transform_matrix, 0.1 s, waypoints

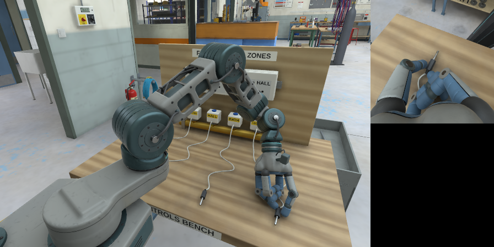R 357 -381 6, -62 -17 -76, 29 86 -42, 7, tips 0 -30 162, -22 0 96, 0 -3 145, 16 0 126. Base. Camera -157 -320 516, 83 34 -45, 37 -93 -3
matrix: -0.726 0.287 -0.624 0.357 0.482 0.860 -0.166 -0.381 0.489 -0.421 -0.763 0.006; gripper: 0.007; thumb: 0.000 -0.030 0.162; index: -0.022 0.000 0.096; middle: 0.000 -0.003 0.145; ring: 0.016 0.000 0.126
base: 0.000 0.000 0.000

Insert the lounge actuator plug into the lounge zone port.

matrix: -0.726 0.289 -0.624 0.355 0.479 0.864 -0.157 -0.381 0.493 -0.413 -0.766 0.002; gripper: 0.000; thumb: 0.000 -0.020 0.161; index: -0.024 0.000 0.098; middle: 0.000 -0.008 0.141; ring: 0.018 0.000 0.125
